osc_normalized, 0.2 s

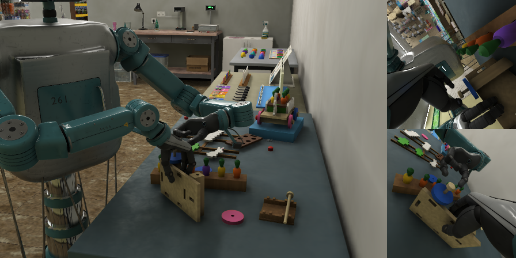R 427 117 947, 3 0 -100, 22 98 1, 19, tips 15 29 125, 24 63 125, 7 63 125. L 372 183 1014, 14 -97 -21, 99 14 1, 19, tips 15 -23 124, 15 -71 126, 6 -43 74. Base. Camera 1097 -558 1403, -64 70 -32, 74 67 0

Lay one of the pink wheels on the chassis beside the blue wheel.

[0.000, 0.000, 0.000, 0.000, 0.000, 0.000, 0.61, 0.000, 0.000, 0.000, 0.000, 0.000, 0.000, 0.000, 0.000, 0.000, 0.019, 0.160, 0.057, 0.037, 0.062, 0.070, 0.40, -0.001, 0.051, 0.000, 0.000, -0.052, 0.000, 0.000, 0.000, 0.000, 0.000, 0.000, 0.000]
